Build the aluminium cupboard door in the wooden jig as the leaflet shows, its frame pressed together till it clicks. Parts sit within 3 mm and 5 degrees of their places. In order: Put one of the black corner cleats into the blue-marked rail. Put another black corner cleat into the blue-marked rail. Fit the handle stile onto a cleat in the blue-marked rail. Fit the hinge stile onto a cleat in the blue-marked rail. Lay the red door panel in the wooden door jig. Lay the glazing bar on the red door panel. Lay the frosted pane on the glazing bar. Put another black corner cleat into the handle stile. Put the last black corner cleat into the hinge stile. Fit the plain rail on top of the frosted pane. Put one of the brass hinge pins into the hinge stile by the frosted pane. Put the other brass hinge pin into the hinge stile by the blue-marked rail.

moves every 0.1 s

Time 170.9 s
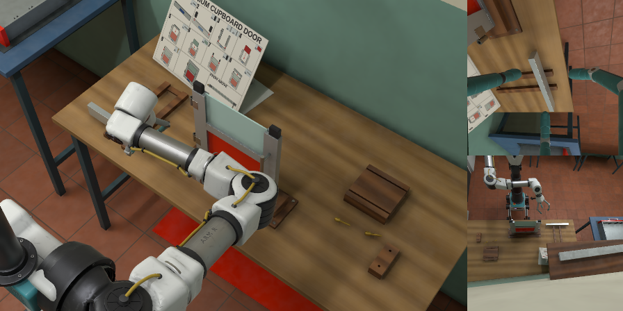C552 R428832521487590541402494482078t500455699i539523700m461523699e501768425

hold
R497503498500498500500
hold
hold
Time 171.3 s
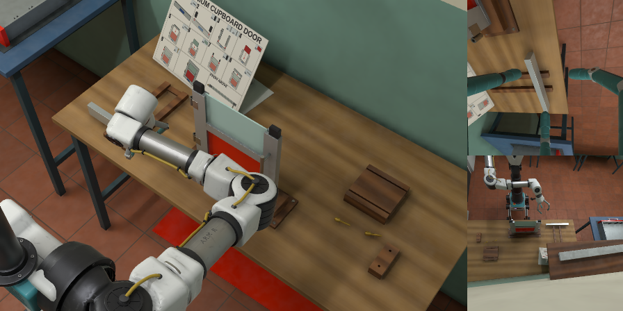C552 R427833520486590540402494479078t500455699i539523700m461523699e501769425

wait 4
R498500500
hold
hold
B503502501
B511507503
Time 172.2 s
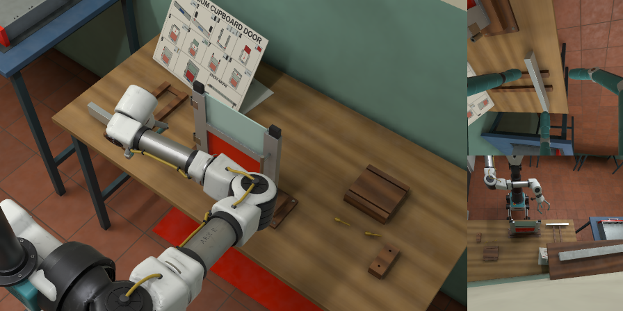C552 R427833521486590541402494479078t500455699i539523700m461523699e501769425

B523515506
B535523509
B545530511
B550533513
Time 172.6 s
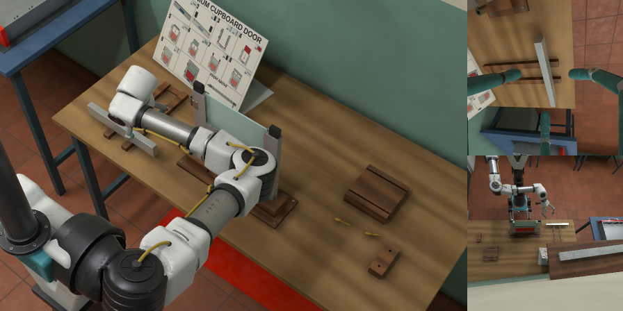C552 R424833540485590540403494476078t500455699i539523700m461523699e500769444

B552534513
B551533513
B547530512
B539524510
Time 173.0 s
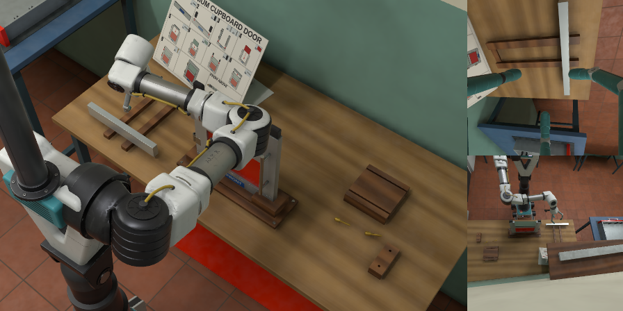C552 R419834565483590539404494473078t500455699i539523700m461523699e500769472

B528517508
B516510504
hold
hold
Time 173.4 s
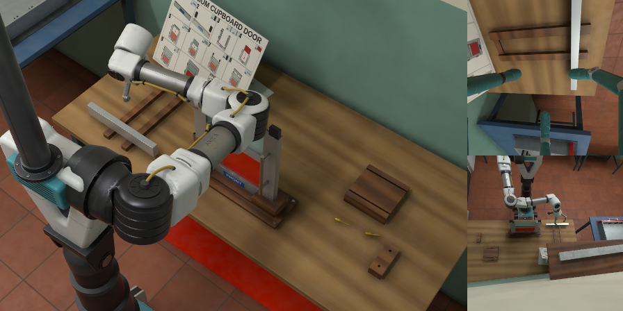C552 R418833572483590539404494472078t500455699i539523700m461523699e500769482

R502498497
hold
hold
hold
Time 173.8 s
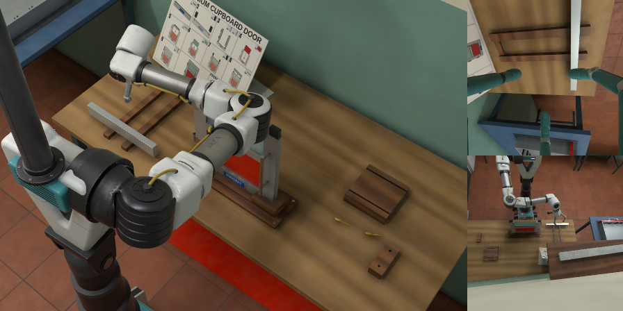C552 R419833571483590539404494472078t500455699i539523700m461523699e500769482

hold
hold
hold
hold
R494508496500494499500
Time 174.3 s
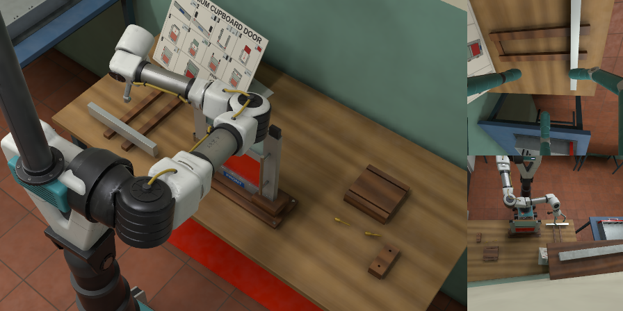C552 R419833572483590539404494472078t500455699i539523700m461523699e500769482

R490519492500488498500
R484534487500480498500
R480544485500475497500
R478552483501471497500
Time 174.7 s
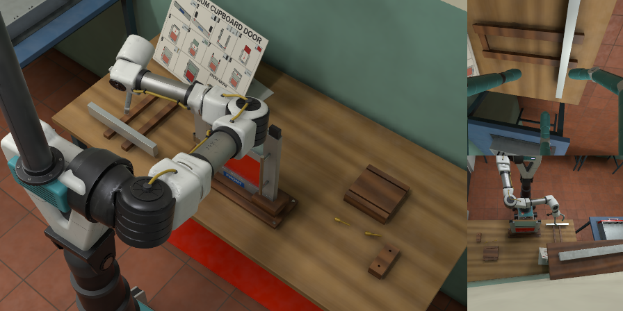C552 R415842568478591536410496457078t500455699i539523700m461523699e499772482

R477555484502469498500
R480553487502471498500
R484546492502474499500
R488535496502480499500
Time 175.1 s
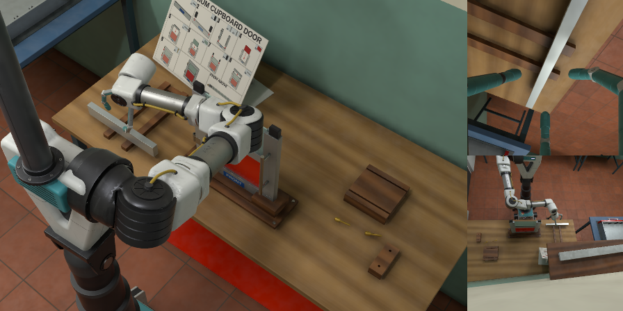C552 R408859564470591529430499429078t500455699i539523700m461523699e496778481

R493525500502485500500
R496515500
hold
R498502500
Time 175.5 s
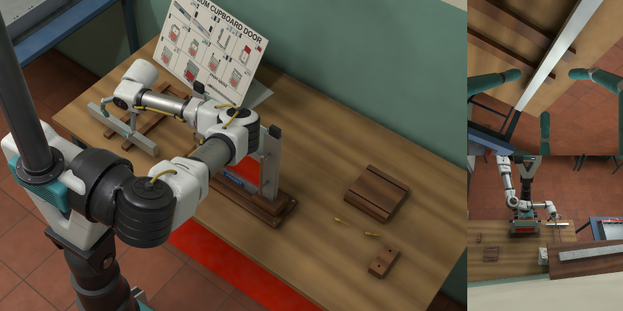C552 R406865564467590527437500422078t500455699i539523700m461523699e494780481

hold
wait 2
R496511503500500499500
R493522506
R491532507
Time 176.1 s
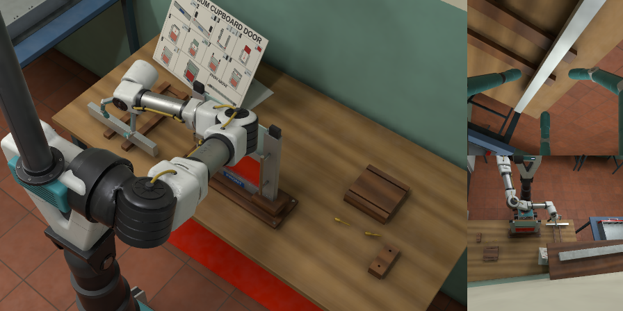C552 R406866564467591527437500422078t500455699i539523700m461523699e493782482

R492533508
R495530509
R498524510
R500519510
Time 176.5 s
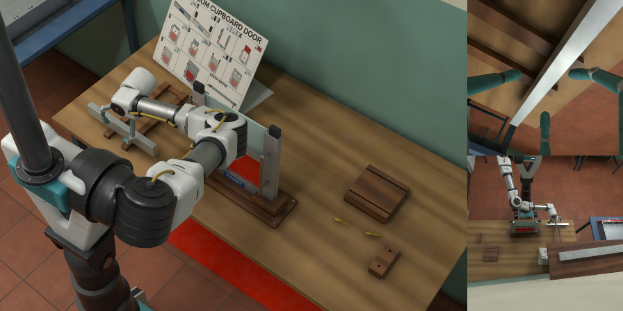C552 R404877568467591526437500422078t500455699i539523700m461523699e487786482

R501513509
hold
hold
hold
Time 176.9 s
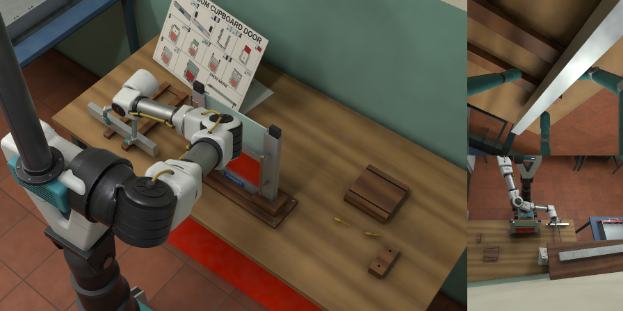C552 R405880570467591526437500422078t500455699i539523700m461523699e484788482

hold
Rt500514500i492495500m509495500
Rt500518502
Rt500523499m507496500
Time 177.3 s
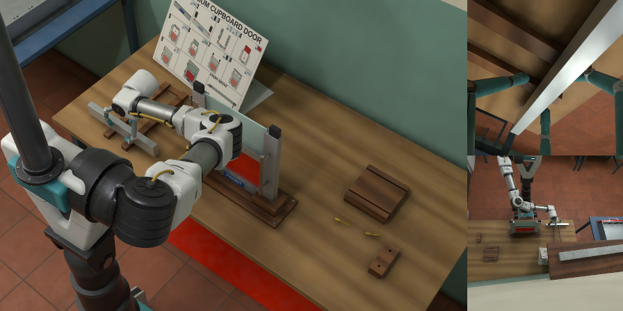C552 R405880570467591526437500422057t500470701i533519700m468519699e484788482

Rt500523497i495497499m505496500
Rt500524495i495497499m505496500
Rt500521496i497498499m504496500
Rt500521495i500499500
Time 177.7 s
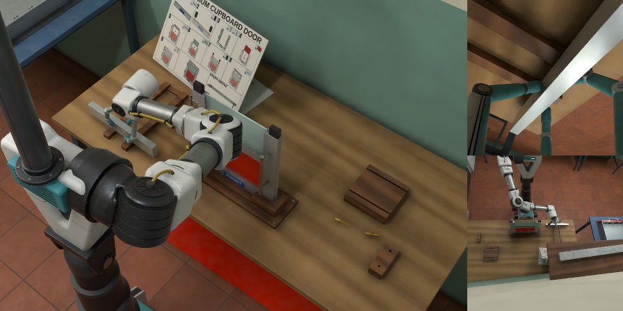C552 R405880570467591527437500422040t500490698i529519699m470519700e484788482

Rt500522494i501496500m501495500
Rt500521493i503492500m500492499
Ri503486500m499486498
Ri504480499m498481497
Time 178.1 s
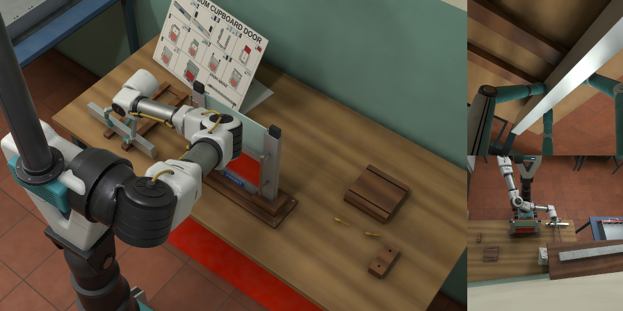C552 R405880570467591527437500422041t500496698i530524700m470523700e484788482

Ri504476498m498477496
hold
hold
R499497501i500497500m500499501
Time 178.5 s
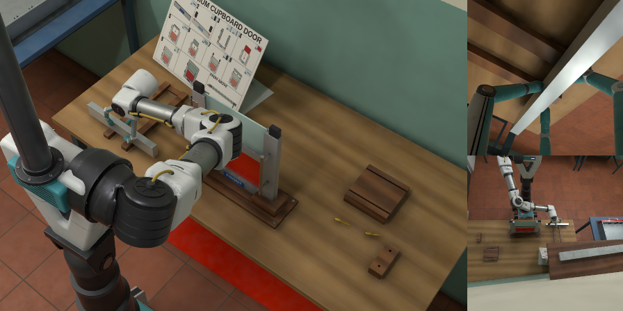C552 R405880570467591526437500422041t500492700i531519700m469518699e484788483

R499494501i501497499
R499488500501499500500i501494499m500497502
R499481500i501487498m498488500e507488503
R499472500i500480497m497480498
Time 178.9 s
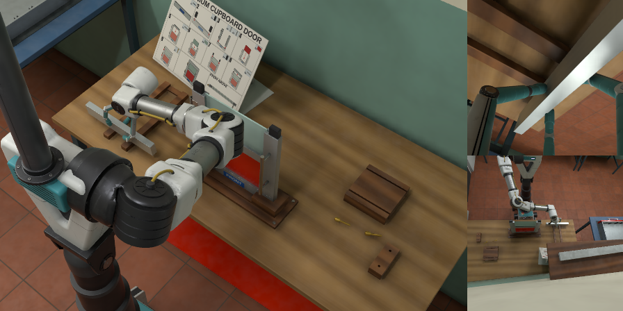C552 R405878570467591527438501422041t500498698i531524700m470526701e485786483

R500463500500500500500i500475497m498475496
R503450497
R507438495
R513430491
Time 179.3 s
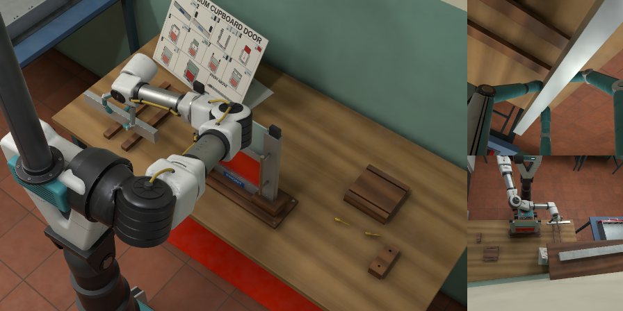C552 R406862569467591527438501422041t500491700i531517699m470518699e490779484

R518426489
R522426486
R525427484e536457492
R528429482
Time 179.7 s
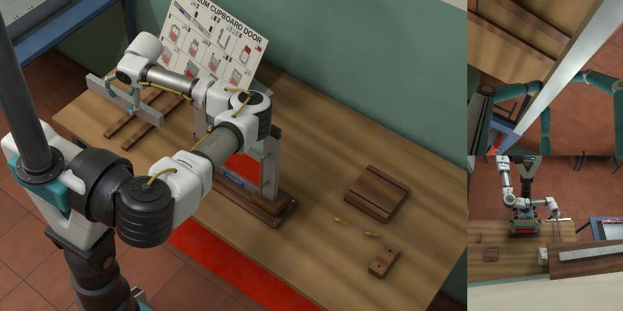C552 R413840565467590527438501422041t500491700i531517699m470518699e501768482

R530430481
R533432479
R536434478
R539437476
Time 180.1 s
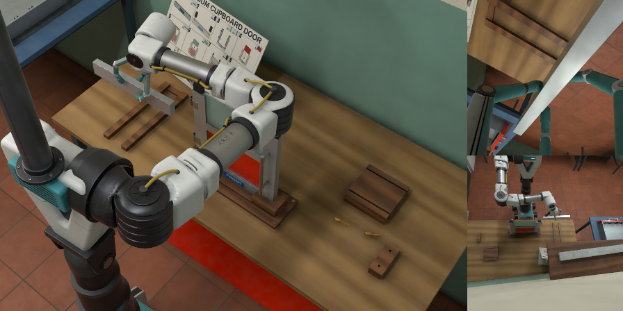C552 R423819559467590527438501422041t500490700i531517699m470518699e512756477

R541439475
R544442474
R546444473
R549448471e534470461
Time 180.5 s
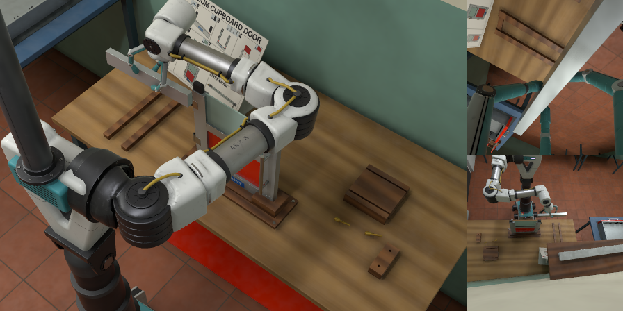C552 R437802551467590527437501422041t500490700i531517699m470518699e523746467

R552451470e534473458
R555455470
R558461469499499499500
R560465469
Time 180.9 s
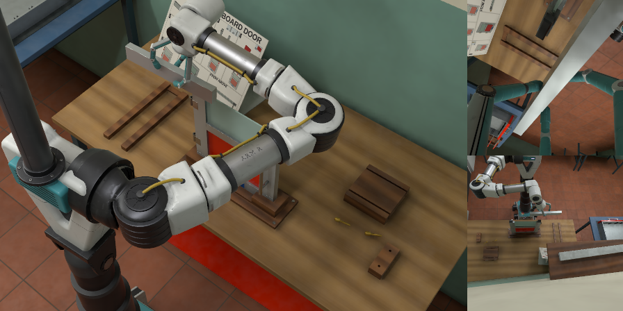C552 R455789541467591527438501422041t500490700i531517699m470518699e533739453

R563469468
R564477467e526495445
R567483468e523497445
R568493470e521501443
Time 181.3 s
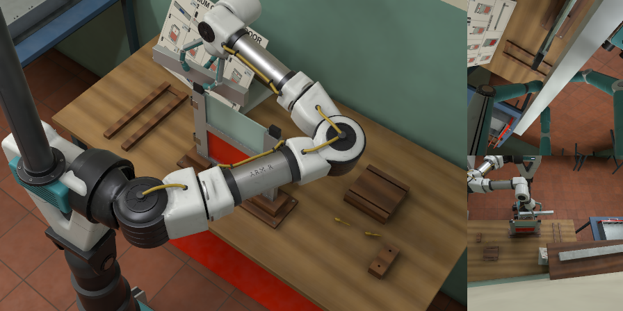C552 R475782531467591527438501421041t500490700i531517699m470518699e541737436

R567503473e518507448
R558514478499499499500e514511456
R546522484e510514465
R529525490e506513477
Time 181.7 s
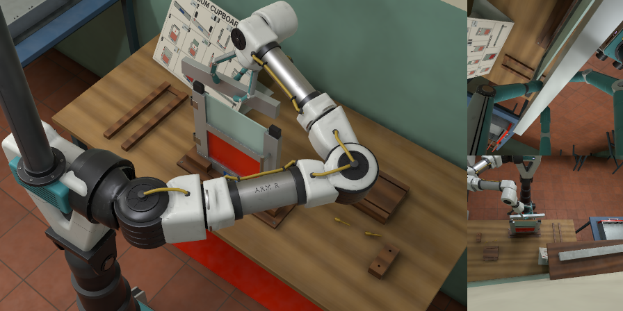C552 R491785524467591526439501421041t500490700i531517699m470518699e545739422

R516522495
R506514498
hold
hold
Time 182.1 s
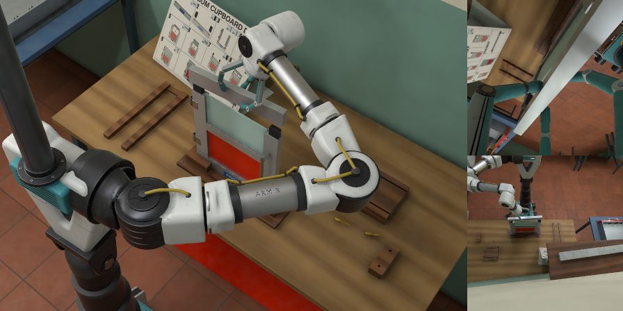C552 R495791523468591525439500421041t500490700i531517699m470518699e546742419

hold
hold
R498500499502502499500
R497502499504504498500
R496503499505506498500
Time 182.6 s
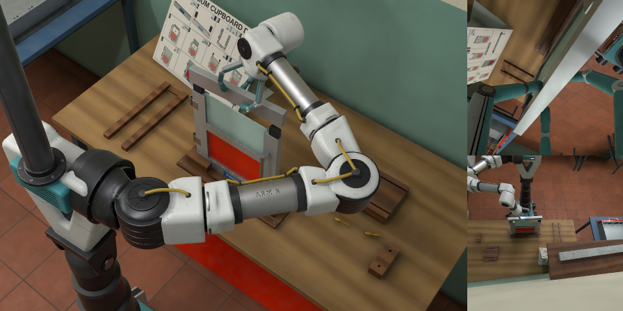C552 R495791523468591526438501421041t500490700i531517699m470518699e546742418

R496504499505506498500
R496504499
R497505499503502499500
R498506499
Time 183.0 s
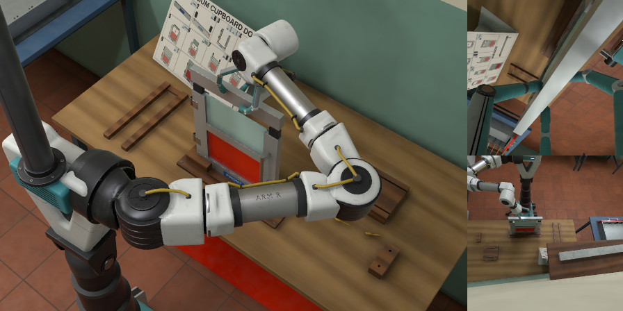C552 R495793523472590533434506425041t500490700i531517699m470518699e547744415

R498509500
R498513500
R498516500
R498518500
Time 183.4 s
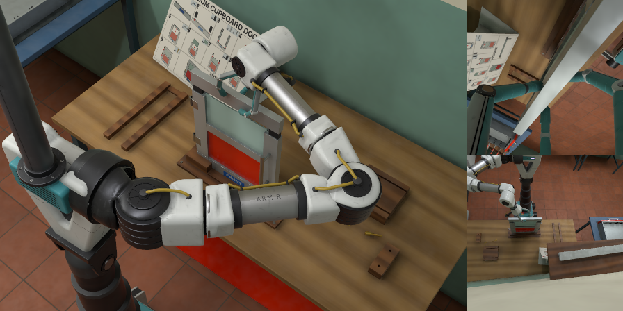C552 R495797523472590533434507425041t500490700i531517699m470518699e547746414

R498518499
R499516499
R499514499
R499511500
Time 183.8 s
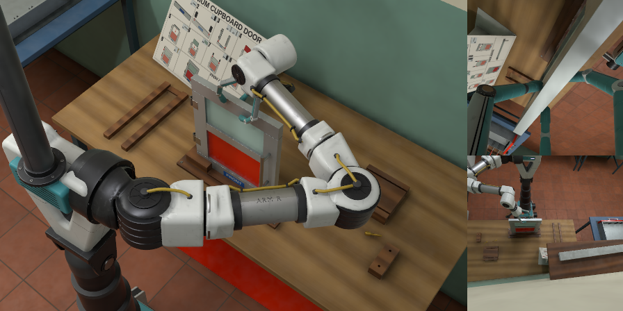C552 R495803523472590534434507425041t500490700i531517699m470518699e547748414

R499510499
R498512500
R498513500
Ri501502502m500501501
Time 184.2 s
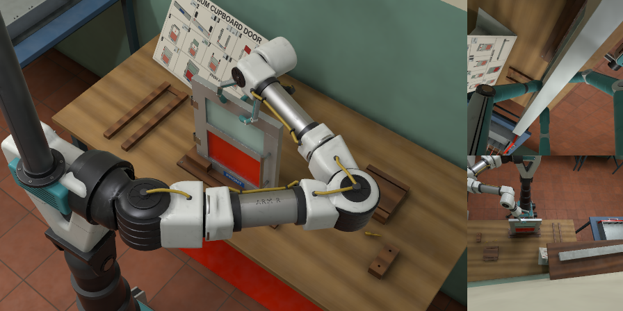C552 R495803523472590534434508425041t500490700i530516698m469517699e547749413

Ri502504503m501502502
Ri504503504m502501502
Ri503493502m504489501
Ri501484500m505478499
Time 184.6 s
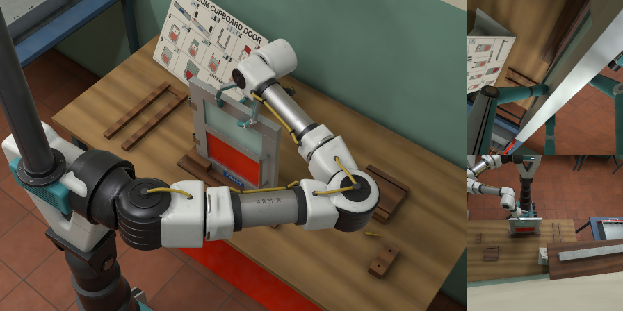C552 R495805523472590534434508425045t500500697i534526702m468529701e547750414

Ri497478495m506471496
hold
R499501500
R499498501500500499500t500521492i497486497m505479497
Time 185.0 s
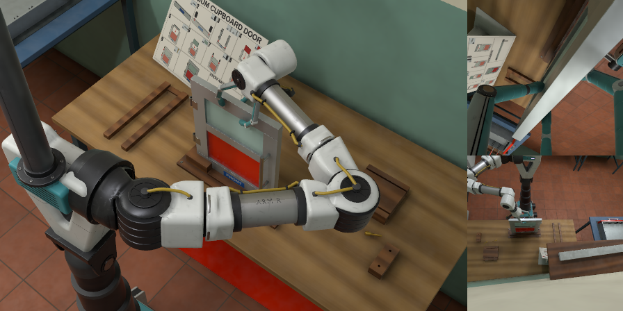C552 R495806523472590534434508425043t500493699i535518700m468521700e547750413

R499493500t500522491i497487497m505481497
R499490500
R499489500
Ri495486497
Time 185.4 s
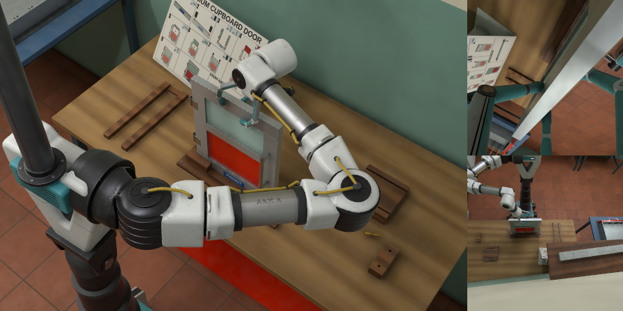C552 R495805524472590534434508425044t500493699i536519700m468521700e547750413

R498491499
hold
hold
hold
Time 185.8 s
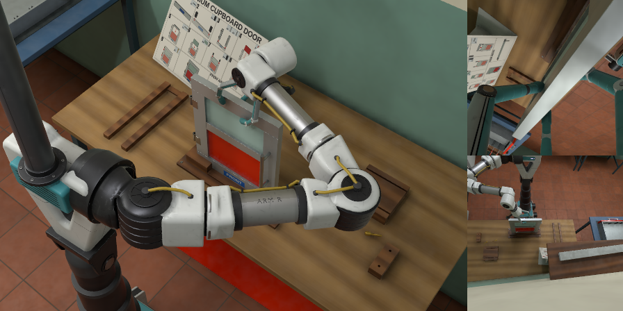C552 R495804524472590534434508425044t500493699i536519700m468521700e547749413

hold
hold
R499499499e500498499
R499503499e501499496
R499504499
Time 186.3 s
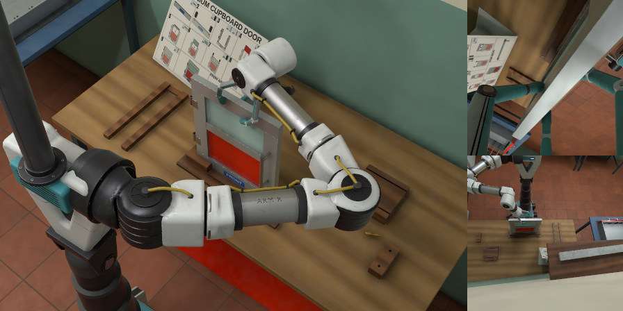C552 R495805524472590535434509425044t500493699i536519700m468521700e547749413

hold
hold
hold
Rt500521491i495487497m506485497
Rt500507498i501495500m498489500
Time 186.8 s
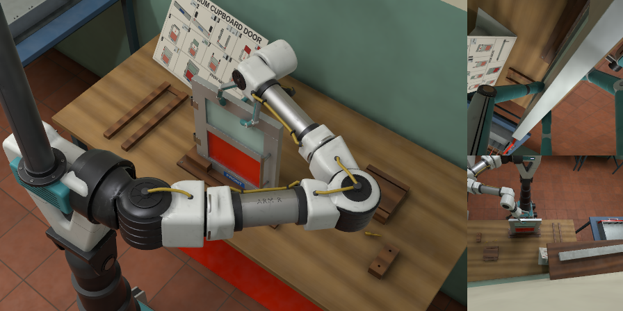C552 R495805524472590535434509425044t500493699i535519700m468521700e547749413

Rt500471507i520506503m480505504
Rt500439507i538521503m459518503
Rt500417499i542529498m454528498
Rt500441493i528522495m469522495
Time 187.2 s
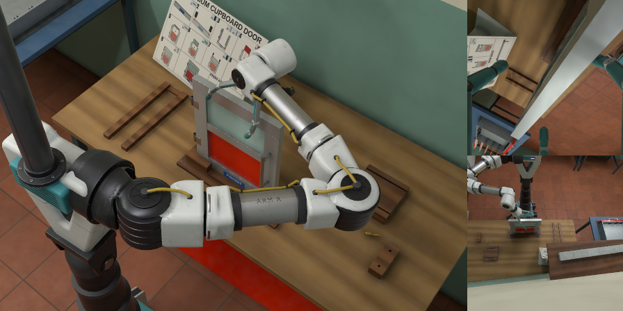C552 R495805524472590534434508425158t500419704i576543702m424542702e547749413

Ri512510496
hold
hold
hold
